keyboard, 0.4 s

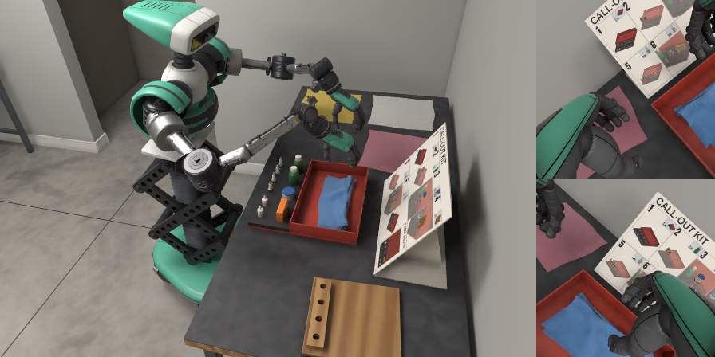R 185 811 1084, 3 100 8, 100 -3 -8, 51, tips 15 13 125, 21 78 125, 4 79 126, -13 79 122, -28 82 109. L 231 811 1269, -1 100 -9, -91 3 42, 53, tips 15 -14 124, 21 -82 126, 4 -82 125, -12 -80 122, -28 -81 109. Base. Camera 975, -3 63 78, 100 5 0

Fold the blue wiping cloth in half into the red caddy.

R> a21 f7 s70 q1 l1 x7 thumb 0 6 0 index 0 -3 0 middle 0 -2 0 L> a24 f8 s70 q1 x20 thumb 2 -20 -3 index 0 10 -1 middle 0 5 -1 ring 0 3 0
